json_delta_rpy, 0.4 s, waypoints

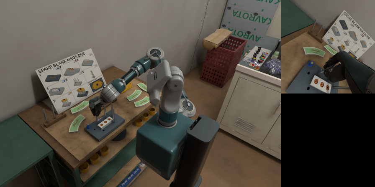R 487 -2 118, 1 0 -100, 100 -2 1, 0, tips 15 38 123, 24 54 126, 6 50 124, -10 42 58, -22 41 53. Base. Camera -206 537 936, 47 -64 -61, -78 -62 5

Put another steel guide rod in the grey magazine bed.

{"arm": {"position": {"x": 0.4, "y": -0.6, "z": 3.8}, "rotation": {"roll": 0.0, "pitch": 0.2, "yaw": 0.0}, "thumb": {"thumb_x": 1.0, "thumb_y": 5.1, "thumb_z": -1.2}, "index": {"index_x": -1.0, "index_y": -5.0, "index_z": -2.0}, "middle": {"middle_x": 1.0, "middle_y": 0.0, "middle_z": 0.0}, "ring": {"ring_x": -0.2, "ring_y": 0.3, "ring_z": -0.1}, "little": {"little_x": 0.4, "little_y": 0.0, "little_z": 0.0}}, "base": {"forward": 0.0, "left": 0.1, "turn_left": 0.0}}
